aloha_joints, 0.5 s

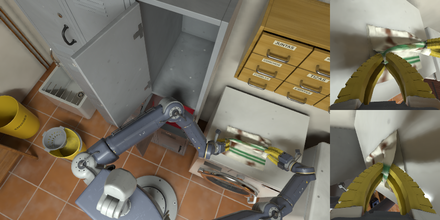R joints 66 43 -72 31 -75 93 -34, 734 -439 907, 23 75 -62, -22 -58 -79, 0. L joints 97 -15 -137 89 44 -58 -173, 631 -216 899, 69 -34 -63, 12 -81 57, 0. Camera 131 -128 2229, 31 25 -92, 60 -80 -1
[1.688, -0.258, -2.383, 1.558, 0.765, -1.017, -3.015, 0.00, 1.155, 0.742, -1.259, 0.549, -1.302, 1.624, -0.596, 0.00]

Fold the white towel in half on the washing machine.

[1.688, -0.258, -2.383, 1.558, 0.765, -1.018, -3.015, 0.00, 1.155, 0.742, -1.259, 0.549, -1.302, 1.624, -0.596, 0.00]
